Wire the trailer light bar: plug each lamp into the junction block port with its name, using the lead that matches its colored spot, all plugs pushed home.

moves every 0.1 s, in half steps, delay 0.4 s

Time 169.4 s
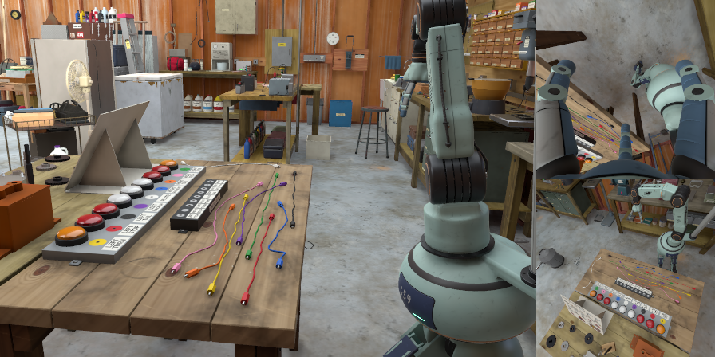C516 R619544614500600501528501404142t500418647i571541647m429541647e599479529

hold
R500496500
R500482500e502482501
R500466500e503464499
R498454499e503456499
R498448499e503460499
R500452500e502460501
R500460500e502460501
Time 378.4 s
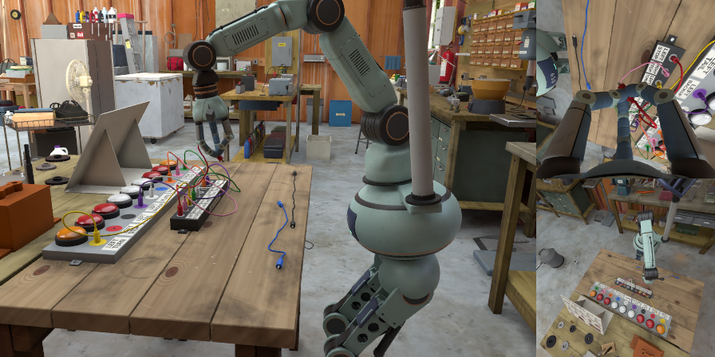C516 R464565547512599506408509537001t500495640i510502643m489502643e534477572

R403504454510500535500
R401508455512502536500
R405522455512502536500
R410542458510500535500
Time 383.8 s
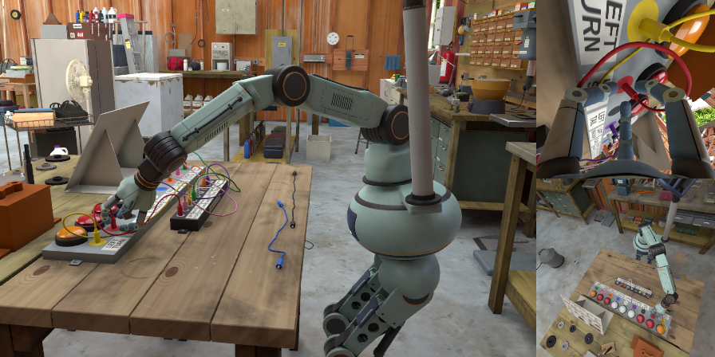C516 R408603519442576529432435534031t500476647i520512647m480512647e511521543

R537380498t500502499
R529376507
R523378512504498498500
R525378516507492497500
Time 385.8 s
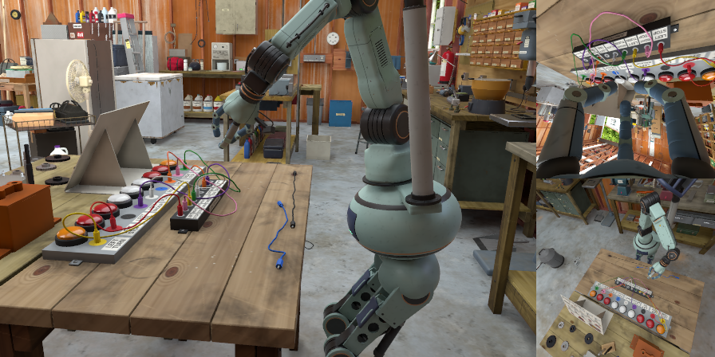C516 R477558548456578544423493436029t500478647i520512647m481511647e558464572

R563560539535466461500
R558564535534466458500
R552570534536468456500
R546574532536470456500
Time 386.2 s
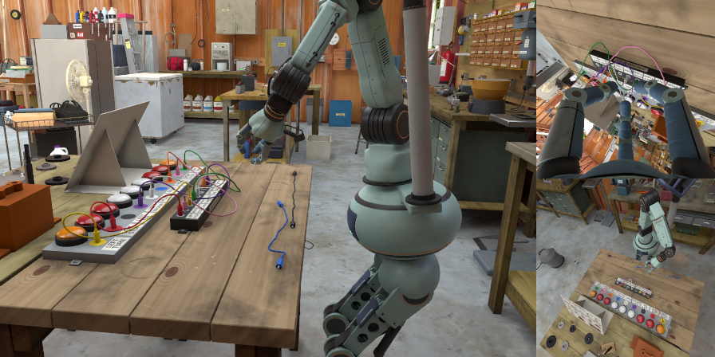C516 R494570557463577552448530420029t500478647i520512647m481511647e559464572

R538576529533472457500
R535574527528476461500
R526558522520484470500
R519542515513490480500
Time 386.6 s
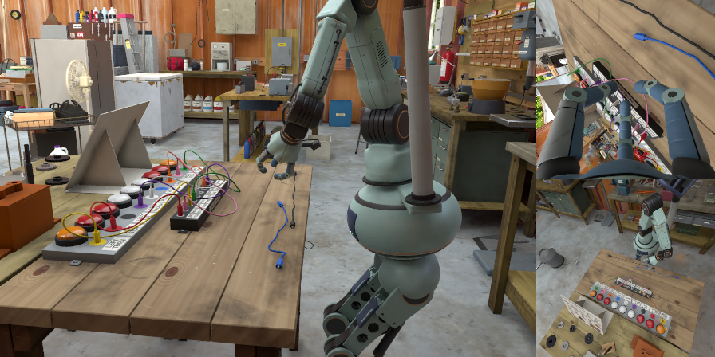C516 R507585565472572564484562423029t500478647i520512647m481511647e551469562

R510520507505496492500
R503506502
hold
hold
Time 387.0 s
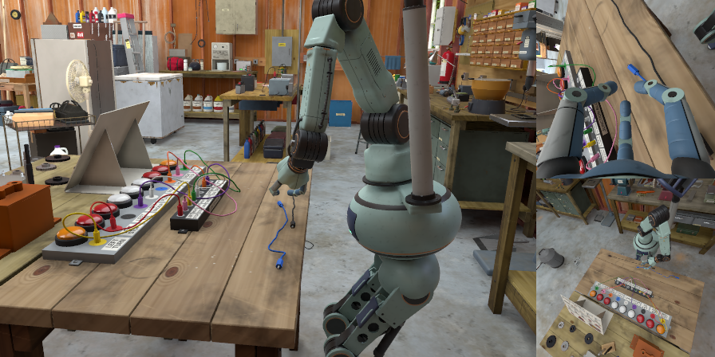C516 R514599571480565573514576437029t500478647i520512647m481511647e541479552

hold
R497506512
R493514526
R490524537
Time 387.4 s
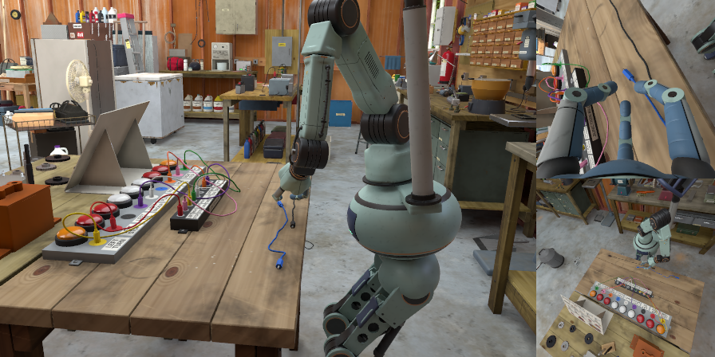C516 R515601572480564574516577438029t500478647i520512647m481511647e541479551

R491530544
R492530538
R494526524
R497522515
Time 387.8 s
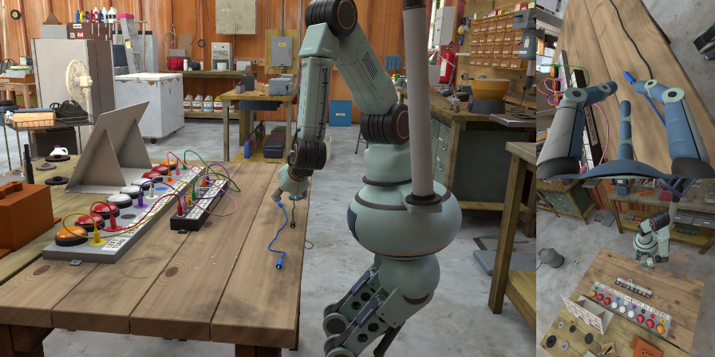C516 R513604577480564574516577438029t500478647i520512647m481511647e538481552

R499518509
R500512504
R499508502
hold
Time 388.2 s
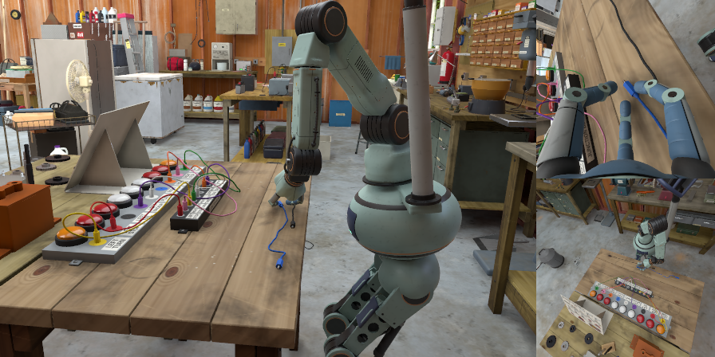C516 R512610583480564574516577438029t500478647i520512647m481511647e532485552

R499504502
Ri499502500m500502500
hold
Rt500505500i495499500m505499500
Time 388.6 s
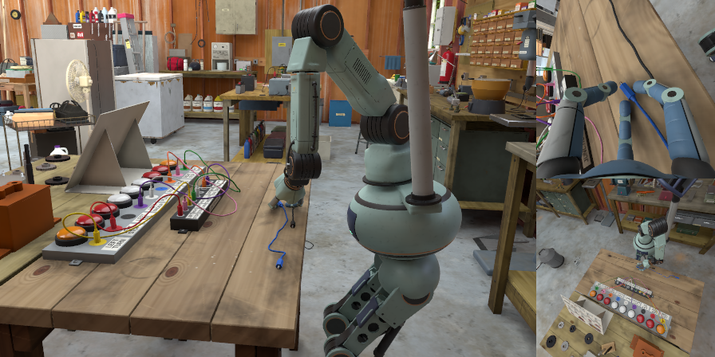C516 R512612583480564574516577438028t500478647i519509646m481509647e531486552

R499504502
R499506502t500505500
R499506502t500501500i499501500m501501500
R499506502t500508496i489496495m510496495
R499508502t500517491i478490487m521490487
Rt500525485i470485478m529485478
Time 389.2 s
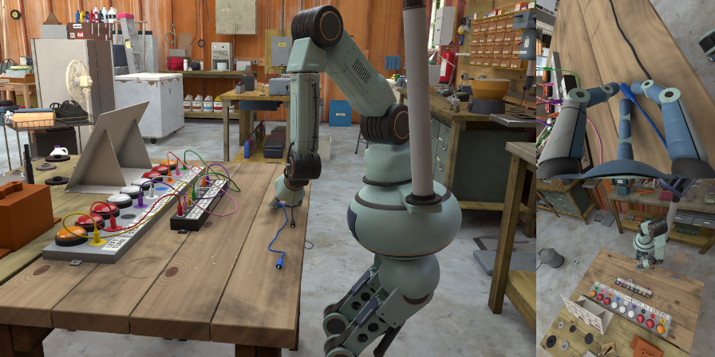C516 R512612584480564574517577438020t500482647i516507646m484507646e531487552

Ri471488478m529486478
R499502502t500512493i477492485m522491485
Rt500511494i478493486m521492486
Rt500510495i479493487m520492488
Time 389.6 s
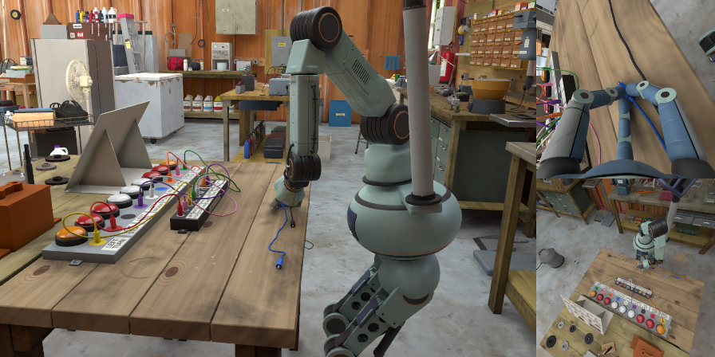C516 R512613584480564574517577438003t500493642i511501643m490502643e530487551

Rt500512493i476492484m523491485
R499506502t500518488i470488476m529487477
R499510502t500519487i469487475m530486475
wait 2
R496500502498502499500i468488474
R492486505498506496500
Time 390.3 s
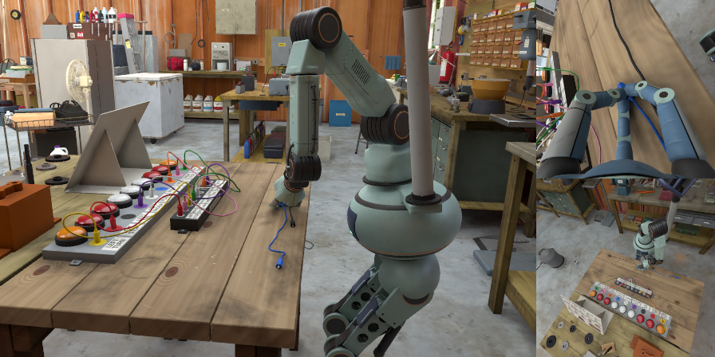C516 R512613584480564574516577438002t500494642i511500643m490501643e530488551

R485466509496512495500i468487474m531486474
R475446510495518492500
R461428515492528490500
R450422522484536487500
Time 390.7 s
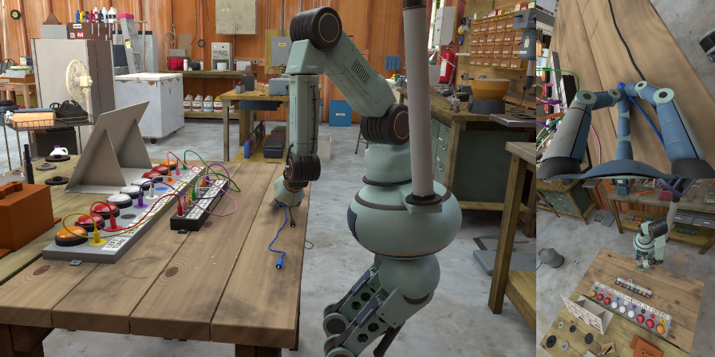C516 R511612584483565574516576437001t500495642i511501644m490502644e530487553

R440426530475540486500
R431434536471540486500
R428446541465536487500
R426458545460530488500
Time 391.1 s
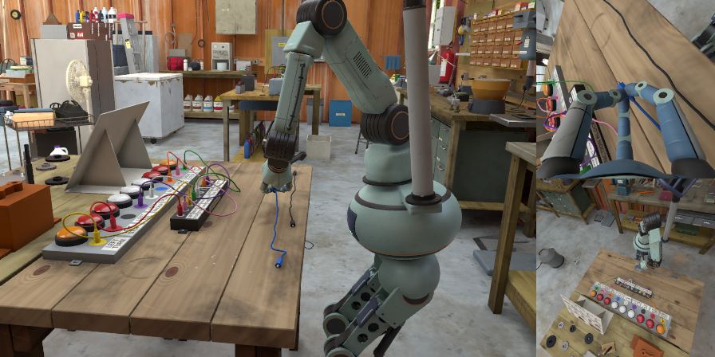C516 R504598587502571570508570429001t500495642i511501644m490502644e536477567

R425466549456526491500
R426474552454520494500
R427476553451512499500
R430476552447506504500
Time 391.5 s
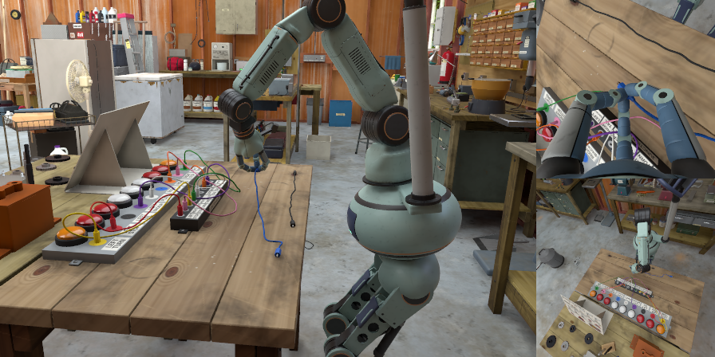C516 R490586595524584549493552415001t500495642i511501644m490502644e537474578

R436478551449502510500
R439484553450498515500
R441498555449494520500
R443514551448492521500
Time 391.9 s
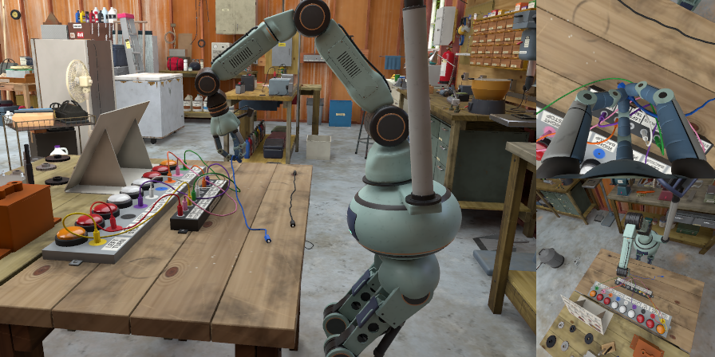C516 R472579607531595507482513403001t500495642i511501644m490502644e529479593

R455532544450490522500
R464550541449490524500
R475562531453492522500
R485566523460494522500
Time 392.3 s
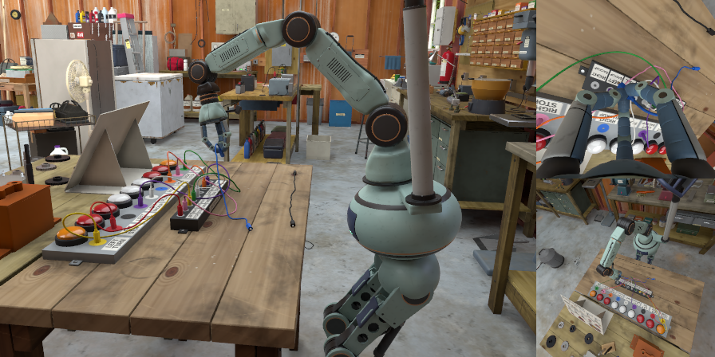C516 R461578616521595475485478404001t500495642i511501644m490502644e524485604

R492558516470496516500
R496546509481498511500
R498530503490498505500
R500516500
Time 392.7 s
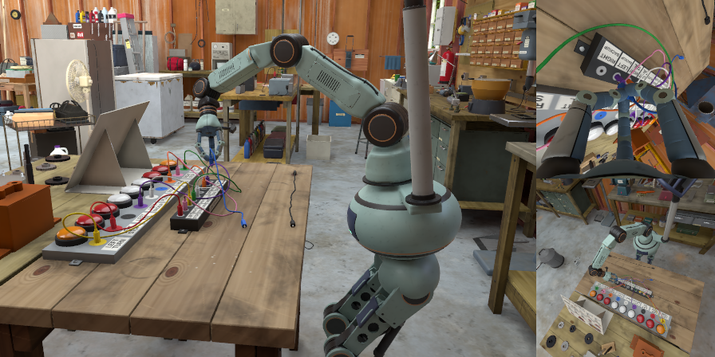C516 R452590624507580440500440420001t500495642i511501644m490502644e516504622

R501508498
hold
R500502500
hold
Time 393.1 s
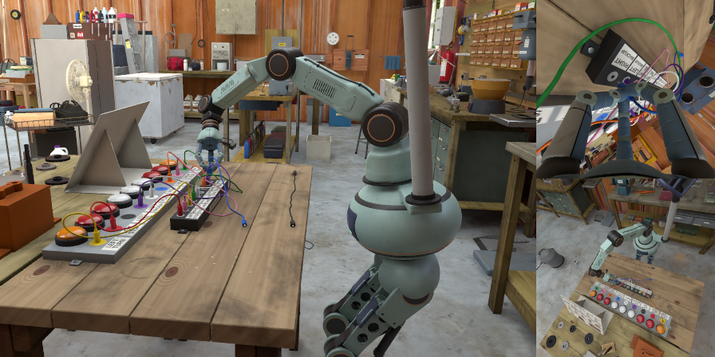C516 R452597626504574433505433426001t500495642i511501644m490502644e514511627

hold
hold
R501502506501500498500
R501504510503500495500
R500506507
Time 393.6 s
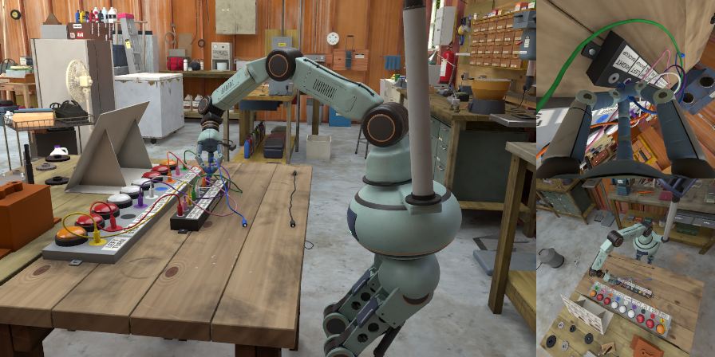C516 R452598625504574433505433426001t500495642i511501644m490502644e514511627

R501508503
R500510500
R500512500
R500512500
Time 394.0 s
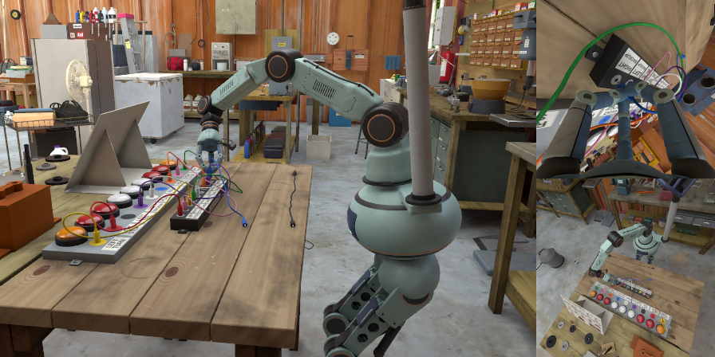C516 R452599627506575434503434425001t500495642i511501644m490502644e513512627

R500514500
R500516500
R500518500i468486473
R500520500
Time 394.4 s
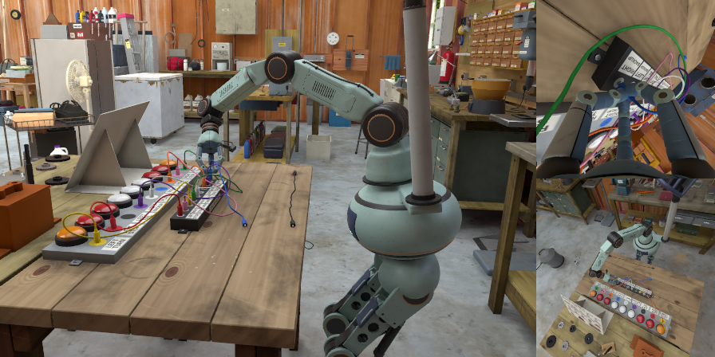C516 R452600627506575434503434425000t500496641i511501644m491503644e513513627

R498520499i467486472
Rt500513490
Rt500512491
hold
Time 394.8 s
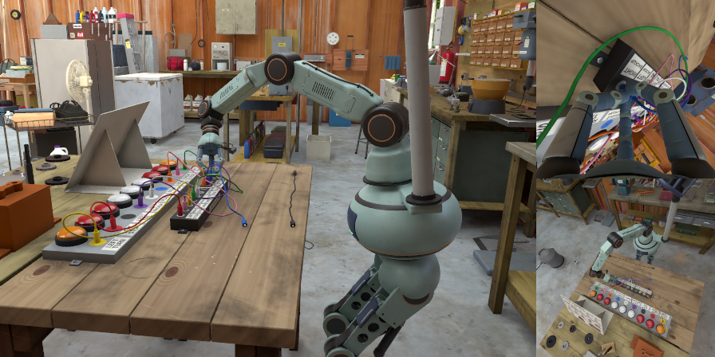C516 R452602627506575434503434425000t500499639i511502645m491505644e513514628

hold
hold
hold
R500514500
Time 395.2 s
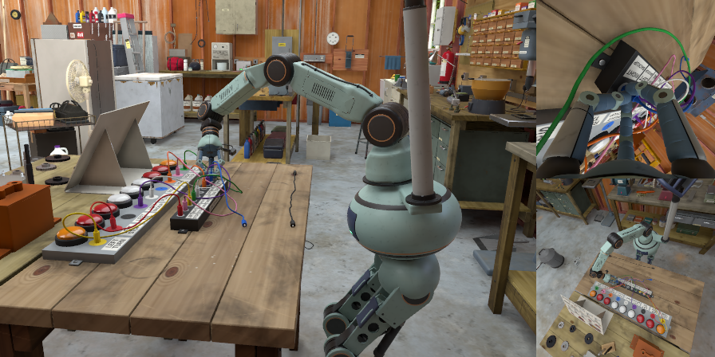C516 R452603627506575434503434425000t500501638i512501645m492506644e512515628

R500518500
hold
hold
R501506498t500510493i467485472
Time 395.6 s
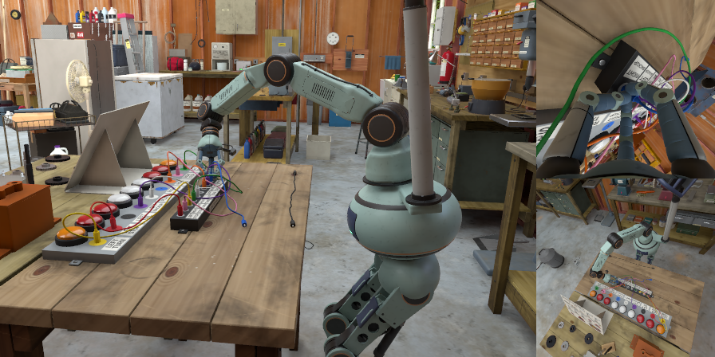C516 R452603627506575434503434425000t500501638i512501645m492506644e512515628

R500500500t500503498i475490481m521485483
R502500501t500489505i492499495m505495496
R502500501t500479508i506507501m492503502
R501498498506500502500t500480508i508509502m490505503
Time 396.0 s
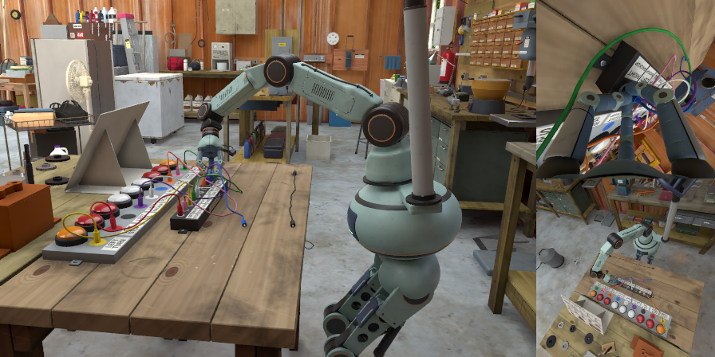C516 R452604627506575434503434425000t500502638i512501645m492507644e512515628

R502496497511498502500m489507503
R503494492519498503500t500491503i504506501m493504502
R503492492526498505500t500492503m498501500
R501490491526496505500t500492503
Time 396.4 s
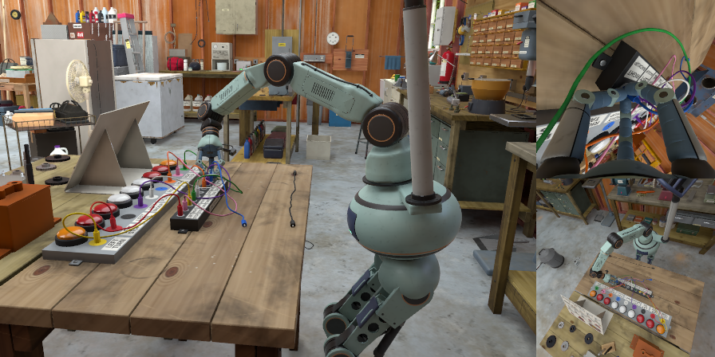C516 R452603627506576435503435424014t500487644i515505645m487508645e513514627

R501490491524496504500t500493502m501499500
R500494493519498503500
R500496496513498501500t500501499
R501498498t500504499
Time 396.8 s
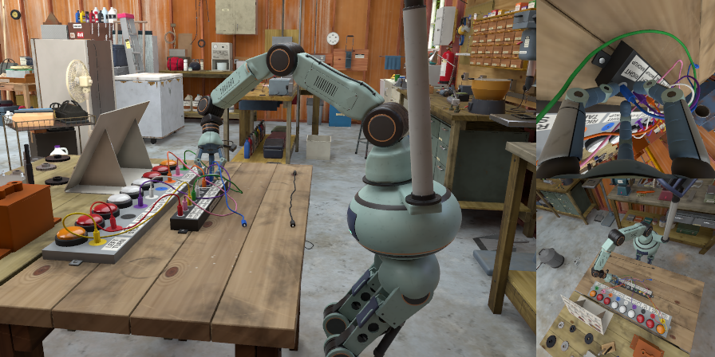C516 R453602626504586449506449415027t500479647i519511646m481511647e515504621

R500498500502500501500
R500500500
hold
hold
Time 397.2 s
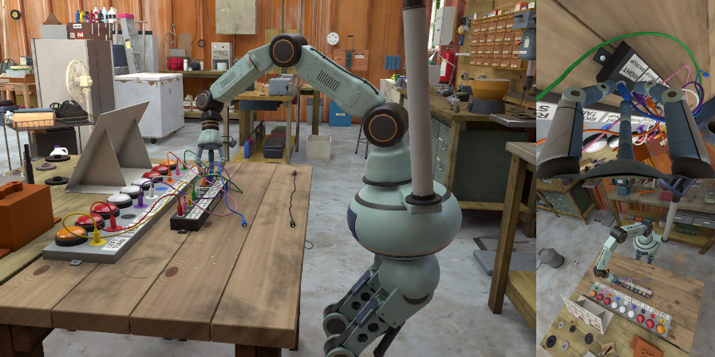C516 R453601625504591458508458410028t500477647i519511646m481510647e517500617

hold
Rt500505500i496498500m505497500
hold
Rt500505500i496498500m505497500
Rt500505500i496497500m505497500
Rt500505500i496497500m505497500
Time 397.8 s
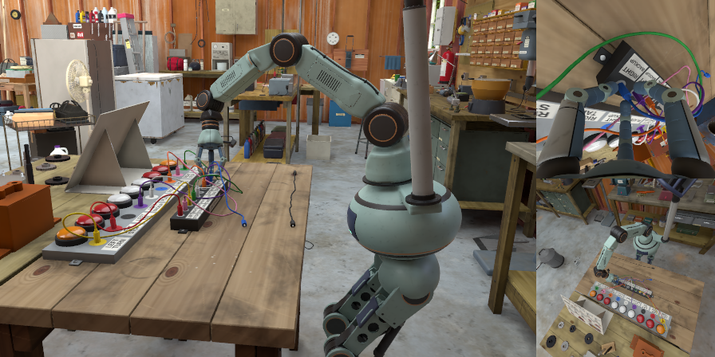C516 R453601625503591458508458410027t500479647i519511646m482510647e517499617

Rt500505500i496497500m505497500
Rt500500499i495497500m501500499
Rt500506497i494496496m509495495
Rt500517490i480489486m523487484
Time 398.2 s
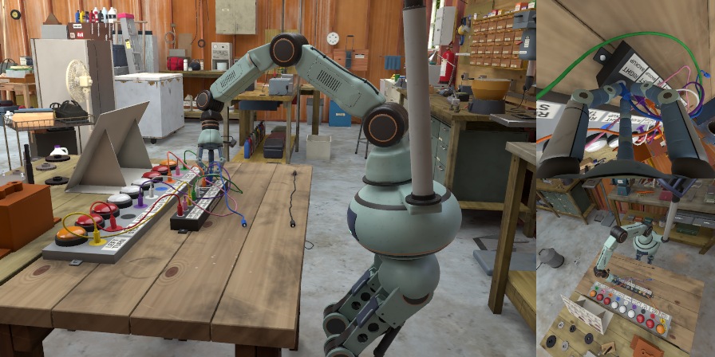C516 R453601625503591458508458410013t500486647i513508647m488507648e517499617

Rt500523487i474486480m529483478
Ri475486481
Rm527484479
Rt500520488
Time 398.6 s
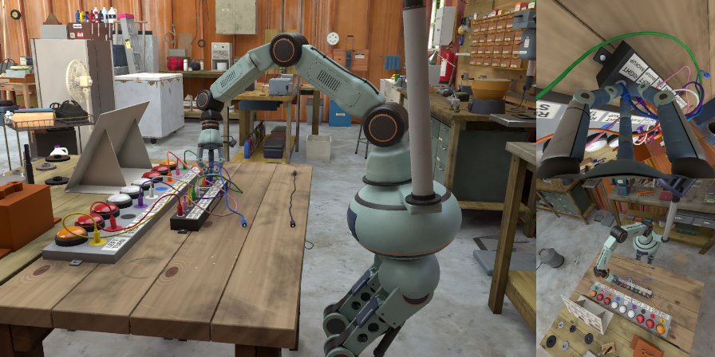C516 R453601625503591458508458410010t500487646i511506647m489506647e517499617

Rt500521487i474486480m529483477
Rt500524484i471484476m531482473
Rt500526482i468482472m534480469
Rt500528481i467482470m535479467
hold
Rt500527482
hold
R500500500
R499502502
R499508502
R500512500t500522487i472485478m530482475
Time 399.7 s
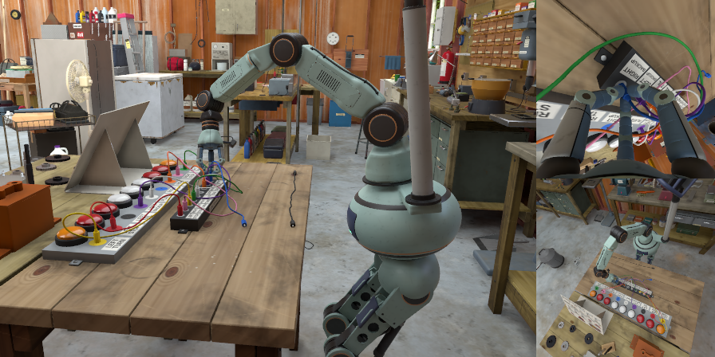C516 R452601625503591458508458410006t500490645i510506646m490506647e517499617

R501516498t500521487i473484478
R499520497t500523485i470482474m533479471
R501522498t500525483i468480471m535478467
R501524498t500526482m535478467
